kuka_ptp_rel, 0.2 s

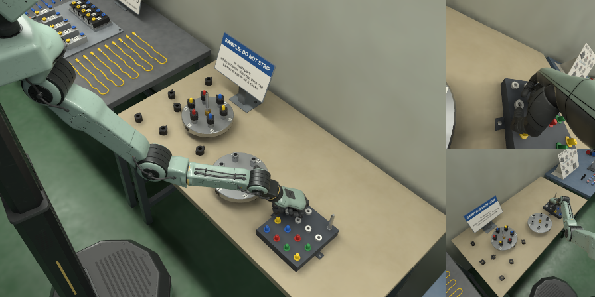R joints 39 34 56 11 -53 -18, 669 -415 902, 1 0 -100, 91 -42 1, 17, tips 22 31 129, 23 82 130, 8 53 89, -13 48 80. Torso joints 768. Base. Camera -11 -1095 2328, 33 56 -75, 86 -51 0

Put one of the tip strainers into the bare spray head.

PTP_REL {A1 -0.01, A2 0.10, A3 -0.88, A4 0.11, A5 0.78, A6 -0.18}
GRIP(17.1)
